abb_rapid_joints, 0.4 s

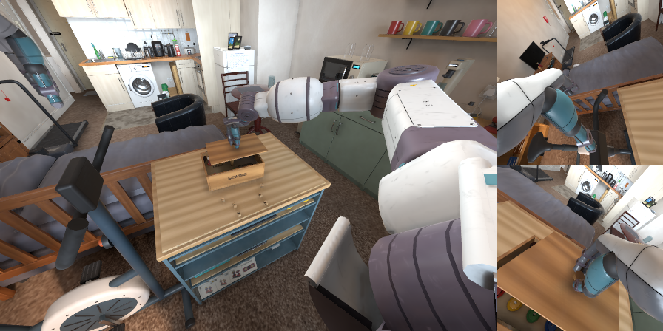R joints 135 77 -123 103 59 -53 59, 723 -542 163, 0 0 -100, 94 -34 0, 17, tips 22 38 153, 34 75 155, 8 74 154. L joints 108 10 -46 83 40 -109 46, 832 -42 491, 0 0 -100, -100 0 0, 119, tips 22 14 152, 30 -130 154, 6 -130 154. Torso joints 470. Camera 180 -63 619, 52 -56 -64, -73 -68 0
T_ROB_R: MoveAbsJ [134.8,76.6,-122.6,103.2,59.5,-53.4,59.2], vmax, fine, tool0;
T_ROB_R: g_MoveTo 16.6;
T_ROB_R: Set_thumb [21.5,37.6,152.8];
T_ROB_R: Set_index [34.1,74.9,154.7];
T_ROB_R: Set_middle [8.5,74.3,154.3];
T_ROB_L: MoveAbsJ [108.3,10.3,-46.2,82.8,40.4,-109.2,46.4], vmax, fine, tool0;
T_ROB_L: g_MoveTo 119.0;
T_ROB_L: Set_thumb [21.5,13.5,151.9];
T_ROB_L: Set_index [29.9,-129.6,153.6];
T_ROB_L: Set_middle [5.8,-130.1,154.5];
Set_torso [469.6];

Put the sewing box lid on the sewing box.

T_ROB_R: MoveAbsJ [132.9,76.7,-121.6,110.5,50.4,-57.0,68.5], vmax, fine, tool0;
T_ROB_R: g_MoveTo 2.1;
T_ROB_R: Set_thumb [24.3,59.6,145.8];
T_ROB_R: Set_index [32.2,63.6,151.0];
T_ROB_R: Set_middle [8.5,64.5,149.8];
T_ROB_L: MoveAbsJ [108.3,10.3,-46.3,82.7,40.3,-109.2,46.4], vmax, fine, tool0;
